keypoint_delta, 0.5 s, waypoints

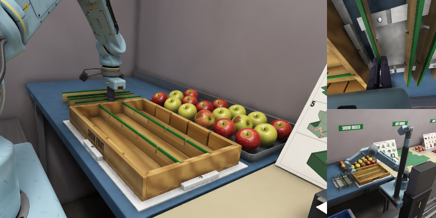R -173 254 863, 0 100 0, -58 0 81, 4. Base. Camera 299, 2 30 95, 100 -8 0

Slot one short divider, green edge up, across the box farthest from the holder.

R524432461499499504504500496 B500501500
